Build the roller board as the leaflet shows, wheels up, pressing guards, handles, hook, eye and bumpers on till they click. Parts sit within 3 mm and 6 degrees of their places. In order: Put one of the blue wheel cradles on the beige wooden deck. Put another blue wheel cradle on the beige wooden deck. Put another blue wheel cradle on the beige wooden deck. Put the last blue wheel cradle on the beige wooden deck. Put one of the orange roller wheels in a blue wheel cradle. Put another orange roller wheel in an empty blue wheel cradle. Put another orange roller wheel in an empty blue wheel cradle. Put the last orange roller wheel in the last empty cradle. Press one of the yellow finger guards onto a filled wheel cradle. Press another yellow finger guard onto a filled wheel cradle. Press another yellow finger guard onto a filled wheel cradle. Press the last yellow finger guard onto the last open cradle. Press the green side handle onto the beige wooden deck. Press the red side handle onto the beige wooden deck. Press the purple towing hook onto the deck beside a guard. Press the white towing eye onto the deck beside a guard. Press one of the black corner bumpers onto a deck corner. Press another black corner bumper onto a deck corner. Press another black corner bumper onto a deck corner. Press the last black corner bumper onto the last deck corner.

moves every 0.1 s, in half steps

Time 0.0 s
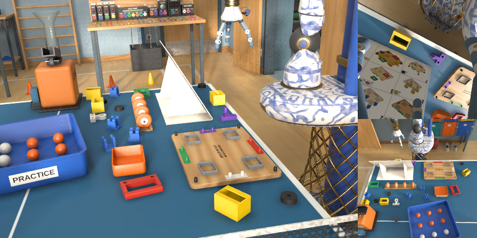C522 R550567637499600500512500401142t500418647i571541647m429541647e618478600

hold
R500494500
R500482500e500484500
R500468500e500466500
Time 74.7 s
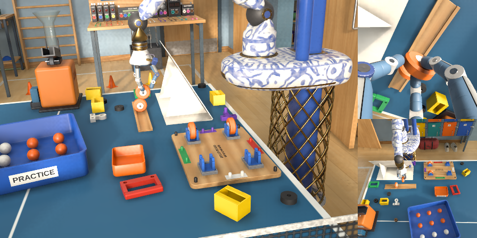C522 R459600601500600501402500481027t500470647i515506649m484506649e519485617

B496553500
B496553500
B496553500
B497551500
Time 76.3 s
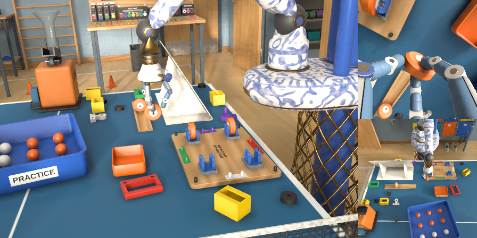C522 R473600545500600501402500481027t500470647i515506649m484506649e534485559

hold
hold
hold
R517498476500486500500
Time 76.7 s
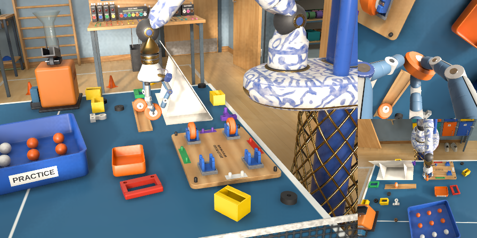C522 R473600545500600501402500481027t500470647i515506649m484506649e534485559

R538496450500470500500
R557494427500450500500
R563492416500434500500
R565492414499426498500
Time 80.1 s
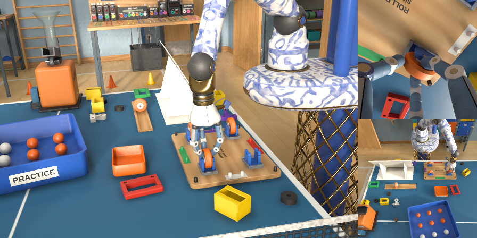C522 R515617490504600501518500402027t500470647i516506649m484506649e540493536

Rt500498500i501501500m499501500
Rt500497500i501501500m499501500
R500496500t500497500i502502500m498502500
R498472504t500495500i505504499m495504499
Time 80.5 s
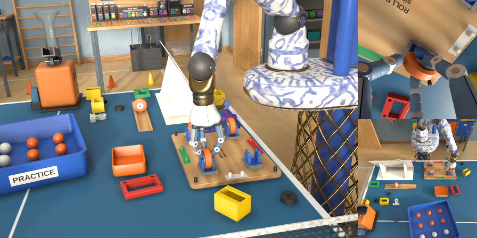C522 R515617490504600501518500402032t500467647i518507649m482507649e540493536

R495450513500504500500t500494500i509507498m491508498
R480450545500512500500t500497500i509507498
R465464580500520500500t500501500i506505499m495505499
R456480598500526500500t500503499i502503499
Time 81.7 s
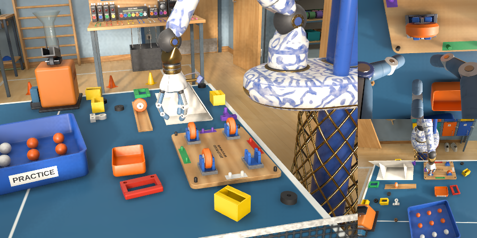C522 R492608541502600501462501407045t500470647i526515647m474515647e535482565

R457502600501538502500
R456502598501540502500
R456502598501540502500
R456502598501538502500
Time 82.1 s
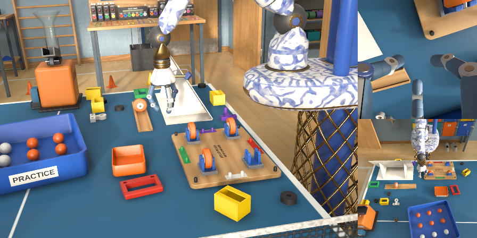C522 R481608564502600500435501424045t500470647i526515647m474515647e531483575

R455502601501538502500
R455502601501538502500
R455502604501538502500
R455502604501536502500
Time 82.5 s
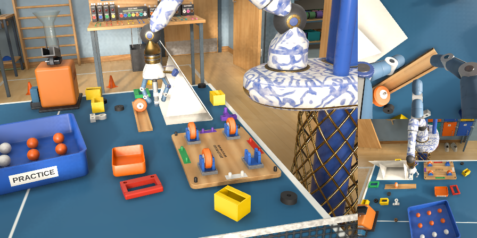C522 R472609583501600500418501443045t500470647i526515647m474515647e527488585

R455502604501534502500
R455502604501534502500e478538539
R455504604501530502500e478544539
R453506602501528502500
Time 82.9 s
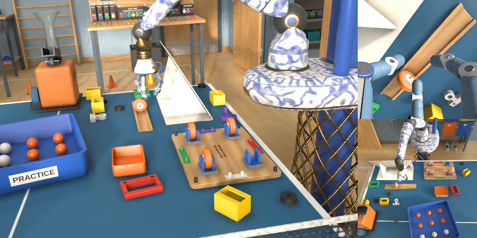C522 R460609608501600500405501468045t500470647i526515647m474515647e522497594

R456510598501524502500
R465518577501516502500
R476522553499508503500
R489516527
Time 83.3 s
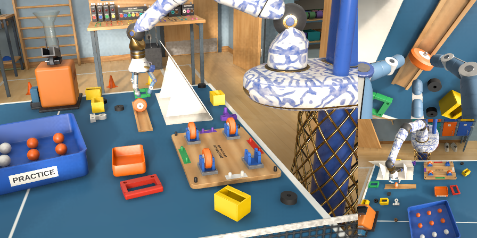C522 R453613625501600500402501480045t500470647i526515647m474515647e518508602

R497506509
hold
hold
hold
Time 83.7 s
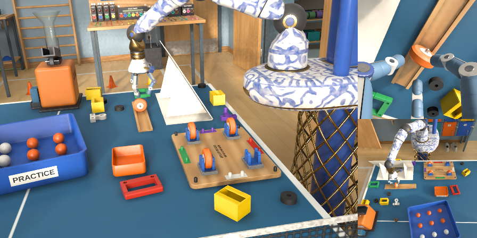C522 R452614626500600500402500480045t500470647i526515647m474515647e518509603

R497508492502502499500
R497518488
R496528491
R501532497
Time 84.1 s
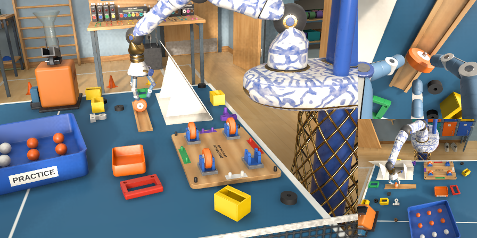C522 R452616624501600500402501481045t500470647i526515647m474515647e517512602

R502528499
R502520499
R500510500
hold
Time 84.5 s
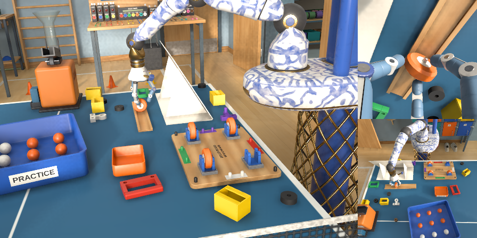C522 R452622624501600500402501481045t500470647i526515647m474515647e516515602

hold
hold
Ri493496502m507496502
hold
Ri493496502m508496501
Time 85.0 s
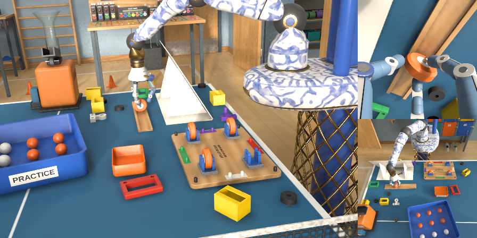C522 R452622624501600500402501481038t500470647i522513648m478513649e516515602

Ri491494499m510494498
Ri490494498m510494498
hold
Ri487494496m512495497
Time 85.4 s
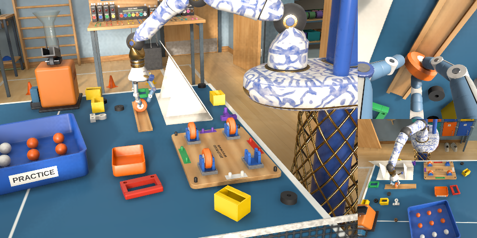C522 R452622624500600500402501481028t500470646i516508649m484507649e516515602

R500500500m514496495
hold
Ri488498495
hold
hold
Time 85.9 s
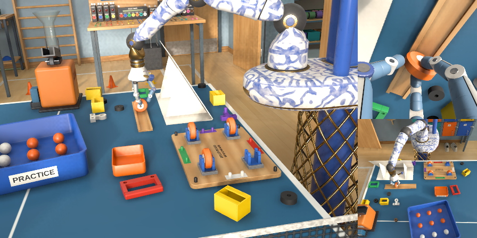C522 R452622624500600500402500481026t500470646i516506649m485506649e516515602

R501474497500498500500
R505450489500496500500
R514446457500490500500
R525456423500484500500
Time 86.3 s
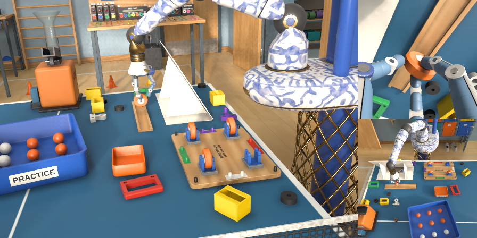C522 R453614621500600500403500478026t500470646i516506649m485506649e518507600

R531470404500478500500
R532482398500476500500
R532492398499474498500
R534494397499472498500
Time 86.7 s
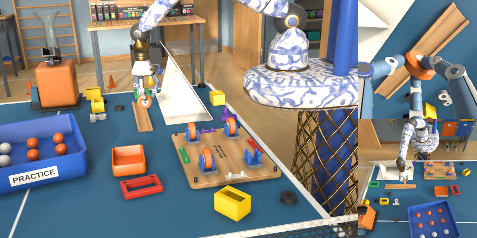C522 R460610599500600501408500461026t500470646i516506649m485506649e523495590

R534494397499470498500
R534492397500470500500
R538492399500470500500
R540492400499468498500
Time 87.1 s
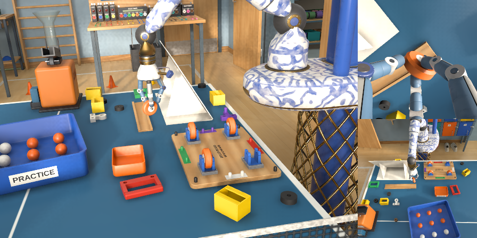C522 R467609580499600501417500444026t500470646i516506649m485506649e527489580

R544494402499466498500
R548494404499466498500
R553492408499466498500
R557492410500466500500
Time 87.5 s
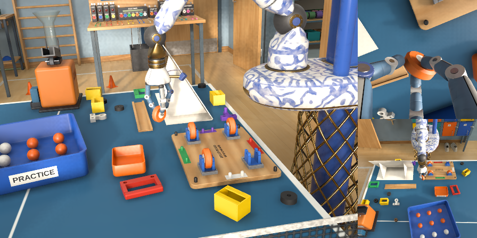C522 R478607557500600500436500423026t500470646i516506649m485506649e531484571

R561492412500466500500
R565494414499466498500
R570494418499466498500
R572494422499466498500
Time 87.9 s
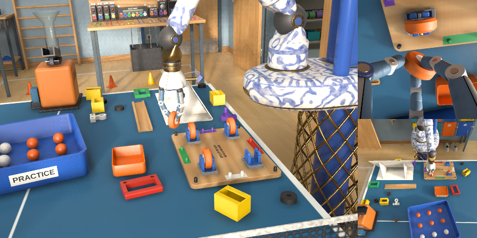C522 R491606541500600500454500411026t500470646i516506649m485506649e538479563

R577492425500466500500
R581492430500466500500
R583492434501468497500
R584492435501470497500
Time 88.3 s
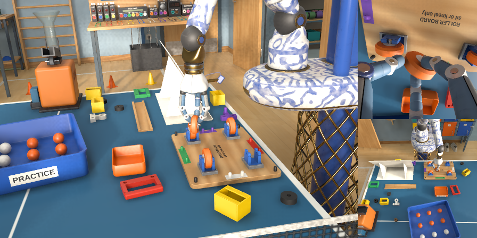C522 R510605524500600501481501402026t500470646i516506649m485506649e546476555

R586494439499472498500
R589494439499472498500
R590494441500474500500
R589494439500474500500
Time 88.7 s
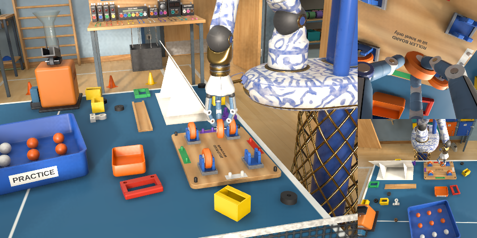C522 R527603512500600501499501400026t500470646i516506649m485506649e554473548

R588496440499476498500
R584502442499480498500
R568510454499488498500
R546516468500494500500
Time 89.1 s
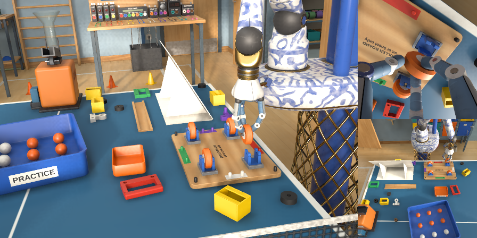C522 R547604499500600500516501401026t500470646i516506649m485506649e561473541

R523512484
hold
R501500502499500498500
hold
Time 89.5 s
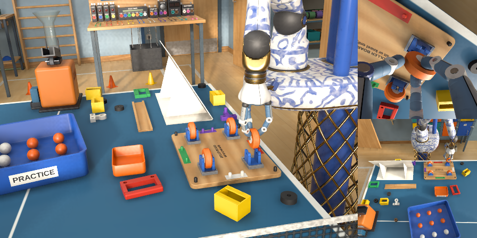C522 R550606497500600501517501401026t500470646i516506649m485506649e562474539

hold
R497506499
R494514499501498497500
R496524498
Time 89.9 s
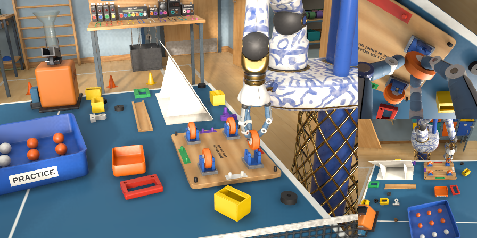C522 R550607497501600501517501402026t500470646i516506649m485506649e561475538

R499534498500500500500
R500536500
R500534500
R501526502
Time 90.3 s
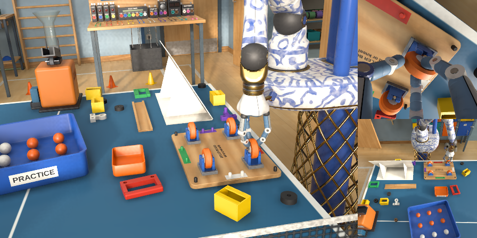C522 R549614497501600501517501402026t500470646i516506649m485506649e559480533

R501518502
hold
R498502501
R500500500
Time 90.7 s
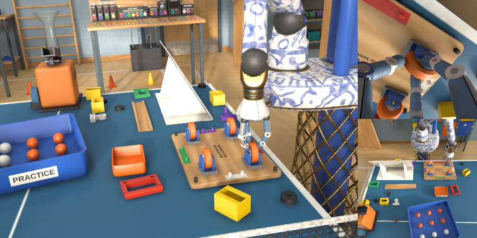C522 R549617497501600501517501402026t500470646i516506649m485506649e558481532

hold
R500500500i491499496m510498496
Ri497500499m504499499
Ri501500500m500501500
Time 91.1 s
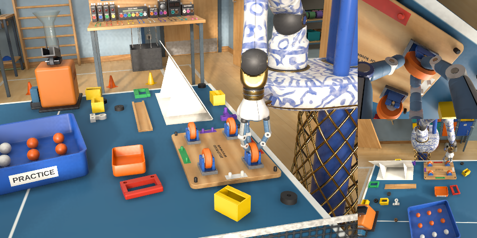C522 R549617497501600501517501402027t500470646i516506649m484505649e558482532

Rt500498500i501501500m499501500
Rt500497500i501501500m498501500
Rt500497500i501502500m498502500
Rt500494500i505504499m495504499
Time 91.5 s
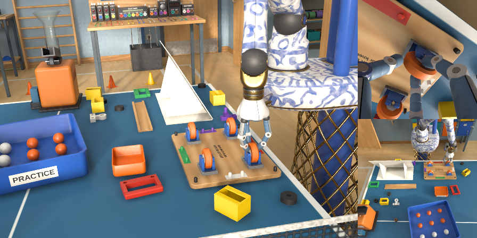C522 R549617497501600501517501402031t500467647i518507649m482507649e558482532

Rt500490500i512509498m488509498
Rt500486500i516512498m483512498
Rt500484500i517512499m482512499
Rt500486500i514509499m486510499
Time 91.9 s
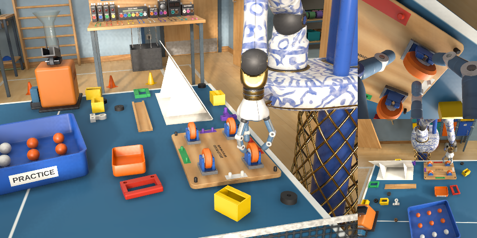C522 R549617497501600501517501402066t500452647i533518647m467518647e558482532

Rt500493500
Rt500499500
Rt500503500m499501500
Rt500504500i500501500
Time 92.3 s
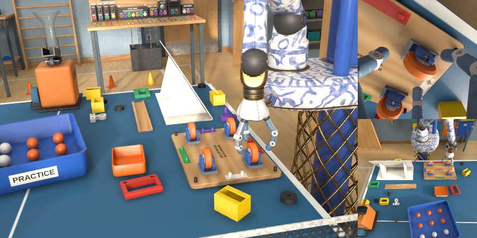C522 R549617497501600501517501402083t500446647i541523646m459524647e558482532

Rt500504500
R500496500t500504500
R499474498t500504500
R496454491500502500500e516474520
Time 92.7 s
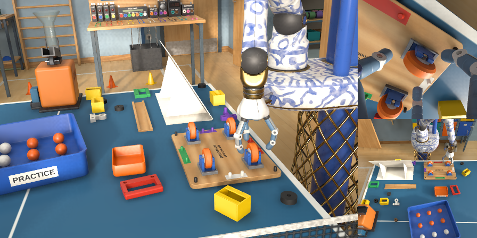C522 R549615497501600501517500402080t500451647i541524646m459524647e559480533

R484456462500508500500
R470472428500516500500
R461490411500522500500
R460504406500524500500
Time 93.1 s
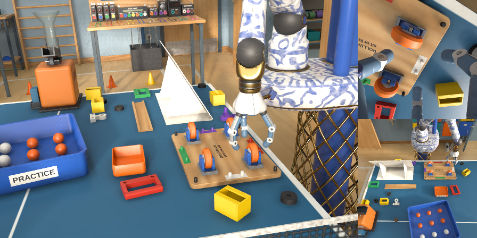C522 R544609484501600501507501400079t500453647i541524646m459524647e559481531

R462510405498526501500
R462512405499528503500
R460514406499528503500
R459516404498526501500
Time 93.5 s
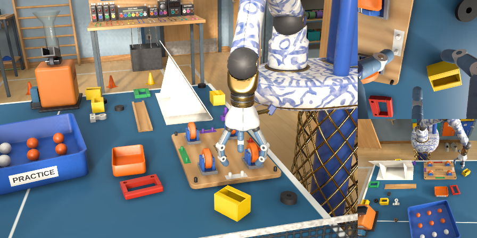C522 R536611463501600501487501401079t500453647i541524646m459524647e557495520

R460518406497524502500
R463522411497520502500
R471526430497512502500
R479528451498506501500
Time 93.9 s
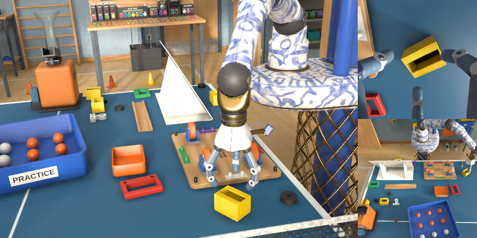C522 R529615445501600501473501404079t500453647i541524646m459524647e556514511

R489518476
hold
hold
hold
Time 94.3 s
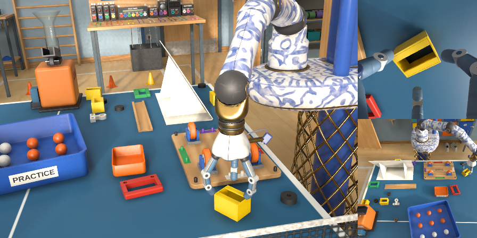C522 R528618442500600500472501404079t500453647i541524646m459524647e556519509

R511510498498500501500
R518520495
R514524495
R504524499
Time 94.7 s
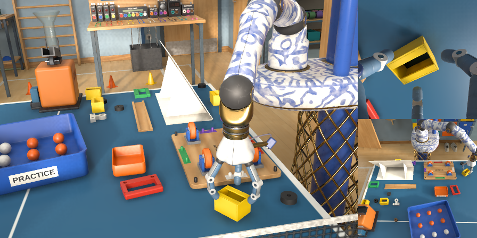C522 R530621441500600500472500404079t500453647i541524646m459524647e557520509

R501524502
R500520500
R500516500
R500512500
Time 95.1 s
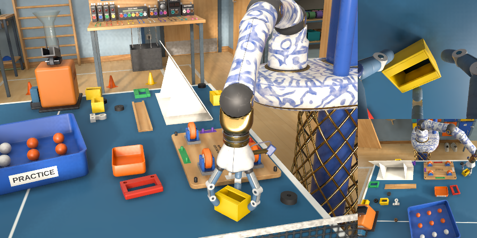C522 R530625441500600500472500404079t500453647i541524646m459524647e557523508

hold
R500502500
hold
hold
Rt500503500i498498500m502499500
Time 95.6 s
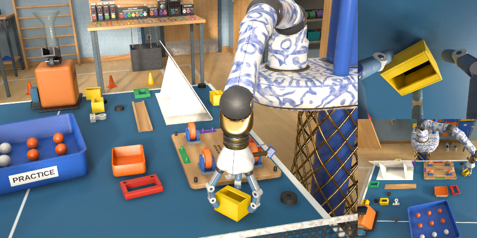C522 R530627441500600500472500404079t500453647i541524646m459524647e557524508

Rt500505500i496497500m504497500
Rt500505500m504497500
Rt500505500i496498500m504497500
Rt500505500i496498500m505498500
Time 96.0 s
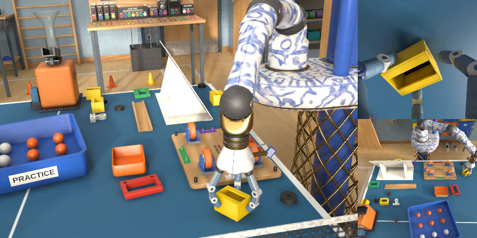C522 R530627441500600500472500404067t500459647i537521646m463521647e557524508

Rt500505500i496498500m505498500
Rt500506500i496498500m505498500
Rt500501500i496498500m500499500
Ri496498500
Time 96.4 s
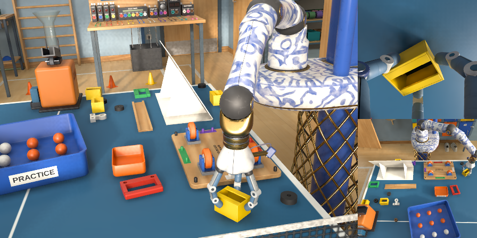C522 R530627441500600500472500404061t500462647i532519646m466521647e557524508

Ri496498500
Ri496498500
Rt500505499i496498499m506497499
Rt500513497i488492496m516492496
